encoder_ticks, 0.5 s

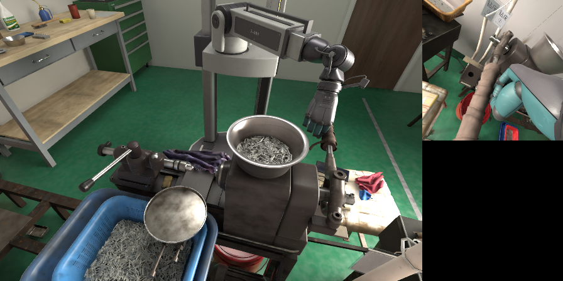R joints -47 88 38 -28 -72 62, 498 377 186, -9 1 -100, 98 -17 -9, 0, tips 21 45 80, 18 50 119, 6 37 87, -9 31 78, -20 32 71. Torso joints 662. Camera 1112 196 641, -73 -21 -66, -26 96 -1
1516,3054,38,1732,1233,2748,0,21,45,80,18,50,119,6,37,87,-9,31,78,-20,32,71,662

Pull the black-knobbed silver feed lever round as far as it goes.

1606,3105,19,1801,1140,2584,0,22,45,80,18,49,119,6,37,87,-9,31,78,-20,32,71,662
